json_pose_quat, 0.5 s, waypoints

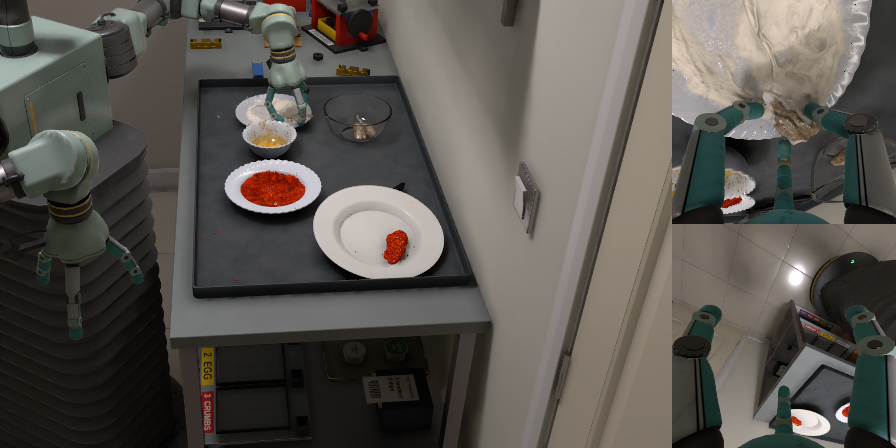R 416 -320 229, 0 0 -100, -50 86 0, 142, tips 0 -82 147, 71 41 147, -71 41 147. L 247 625 31, 20 -2 -98, 8 100 0, 52, tips 0 34 147, 30 -17 146, -30 -17 146. Base. Camera 1189 -1067 1108, -35 73 -59, 89 46 3
{"right": {"position": [0.416, -0.320, 0.229], "rotation": [0.001, 0.261, -0.965, -0.001], "gripper": 0.142, "thumb": [0.000, -0.082, 0.147], "index": [0.071, 0.041, 0.147], "middle": [-0.071, 0.041, 0.147]}, "left": {"position": [0.247, 0.625, 0.031], "rotation": [0.101, 0.042, 0.994, -0.004], "gripper": 0.052, "thumb": [0.000, 0.034, 0.147], "index": [0.030, -0.017, 0.146], "middle": [-0.030, -0.017, 0.146]}, "base": [0.000, 0.000, 0.000]}

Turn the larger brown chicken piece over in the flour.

{"right": {"rotation": [0.001, 0.261, -0.965, -0.002], "thumb": [0.000, -0.083, 0.147]}, "left": {"position": [0.266, 0.621, 0.068], "rotation": [0.002, 0.042, 0.999, 0.001], "gripper": 0.053, "index": [0.029, -0.017, 0.146]}}
